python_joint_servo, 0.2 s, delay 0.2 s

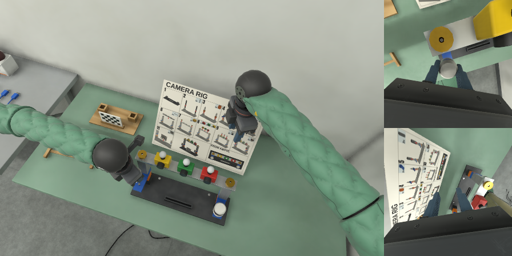R joints 99 62 -95 109 -86 91 -72, 732 -375 316, 0 0 -100, -88 -48 0, 40. L joints 67 24 -79 127 60 -98 66, 549 -98 185, 21 -12 -97, -51 -86 0, 38. Torso joints 728. Base. Camera 269 -314 978, 55 9 -83, 28 -96 8
right.servo_j([1.725, 1.078, -1.664, 1.895, -1.498, 1.591, -1.260])
right.gripper.move(0.040)
left.servo_j([1.171, 0.410, -1.383, 2.211, 1.052, -1.704, 1.150])
left.gripper.move(0.038)
torso.move(0.728)
base.move(0.000, 0.000, 0.000)

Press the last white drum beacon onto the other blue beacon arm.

left.servo_j([1.137, 0.413, -1.435, 2.194, 0.986, -1.658, 1.147])
left.gripper.move(0.028)
